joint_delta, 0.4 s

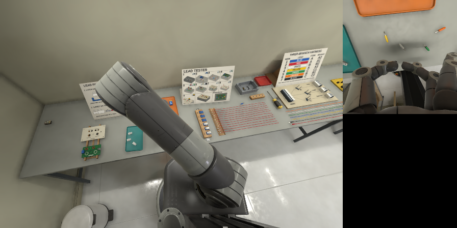R joints -61 51 -31 123 52 28 63, 419 201 110, 0 -7 -100, 2 -100 7, 7, tips 0 -16 158, 30 119 162, 0 14 160, -30 124 157. Torso joints 912. Base. Camera 9 157 987, 53 0 -85, 1 -100 0

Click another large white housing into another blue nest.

R398511541434401492451500t500500500i500505495m500500500r500500500 B500500500
